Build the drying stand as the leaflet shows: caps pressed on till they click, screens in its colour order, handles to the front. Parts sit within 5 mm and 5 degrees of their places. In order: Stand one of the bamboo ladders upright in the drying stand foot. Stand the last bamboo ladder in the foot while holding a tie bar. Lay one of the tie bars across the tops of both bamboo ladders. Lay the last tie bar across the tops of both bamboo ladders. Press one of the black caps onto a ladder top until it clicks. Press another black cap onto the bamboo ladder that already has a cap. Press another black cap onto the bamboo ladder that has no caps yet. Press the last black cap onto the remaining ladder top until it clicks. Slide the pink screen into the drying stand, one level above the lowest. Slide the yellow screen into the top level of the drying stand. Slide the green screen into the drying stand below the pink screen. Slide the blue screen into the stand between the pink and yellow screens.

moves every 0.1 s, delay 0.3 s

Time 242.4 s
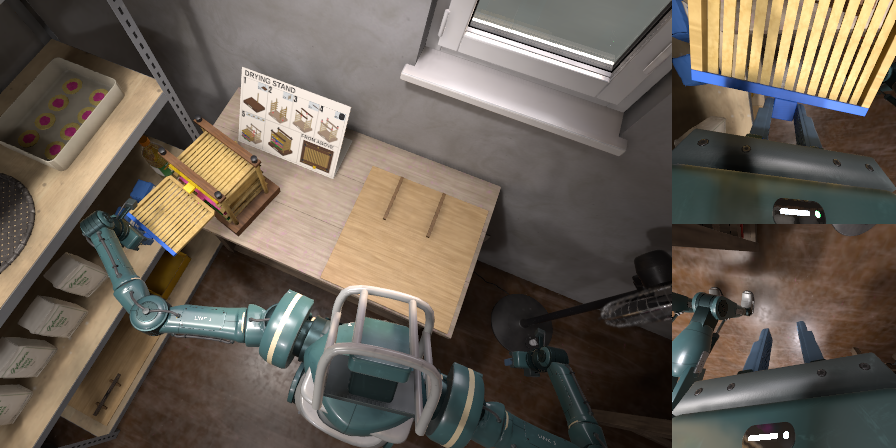C569 R650844257490599497599510489036e644746199 L351792351513598516579500438029e391737282

L527501535
L529501536
L530500537
L529500536501500500500
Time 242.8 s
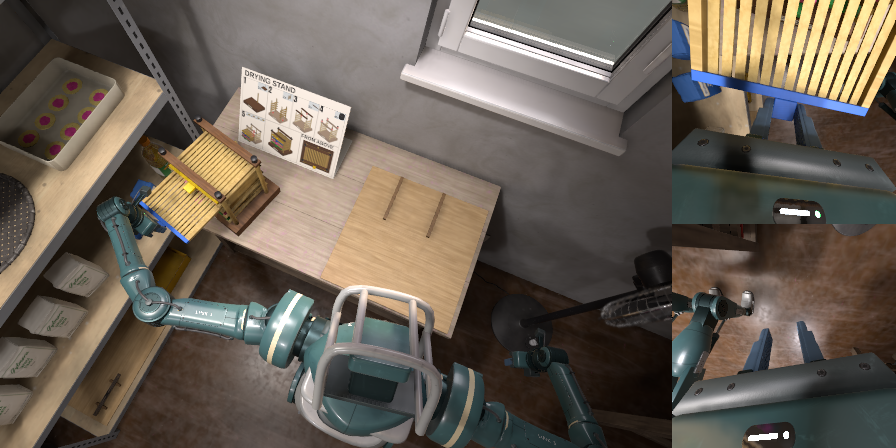C569 R650844257490599497599510489036e644746199 L362793364513598516579499438029e391738290

L525501531
L519502524
L514502519
L511502515
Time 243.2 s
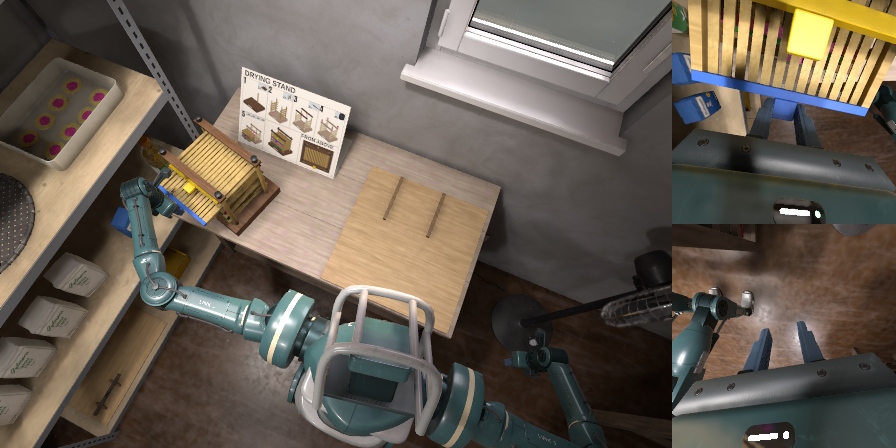C569 R650844257490599497599510489036e644746199 L373793378513598516579500438029e394740299

L508501509
L504500505
L501500502
hold
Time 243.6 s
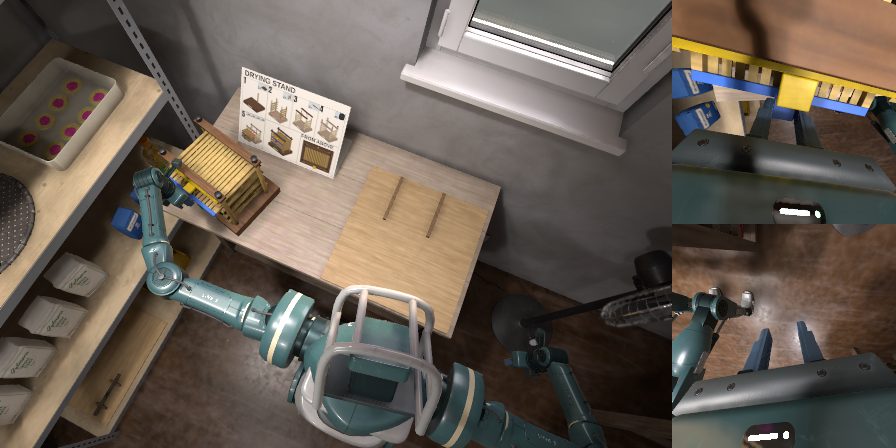C569 R650844257490599497599510489036e644746199 L378794385513598516579500438029e395741305

hold
L500500500500500500516
hold
hold
